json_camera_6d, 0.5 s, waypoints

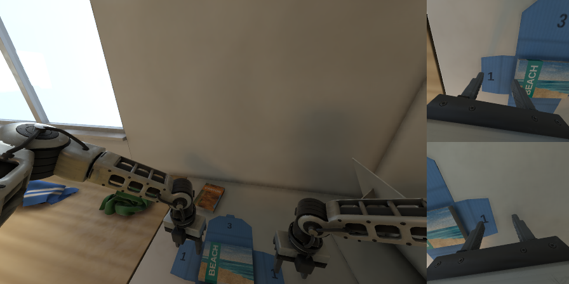R 212 354 415, -3 91 41, 99 10 -14, 60. L -78 322 466, 3 92 40, 95 10 -31, 60. Base. Camera 532, 0 -91 -41
{"right": {"position": [0.212, 0.354, 0.415], "rotation": [0.167, -0.404, 0.899, 0.985, 0.095, -0.141], "gripper": 0.060}, "left": {"position": [-0.078, 0.322, 0.466], "rotation": [0.323, -0.389, 0.862, 0.946, 0.105, -0.307], "gripper": 0.060}, "base": [0.000, 0.000, 0.000]}

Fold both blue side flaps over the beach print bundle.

{"right": {"position": [0.179, 0.369, 0.428], "rotation": [0.166, -0.405, 0.899, 0.986, 0.097, -0.139], "gripper": 0.060}, "left": {"position": [-0.093, 0.350, 0.483], "rotation": [0.169, -0.407, 0.898, 0.985, 0.041, -0.167], "gripper": 0.060}, "base": [0.000, 0.000, 0.000]}
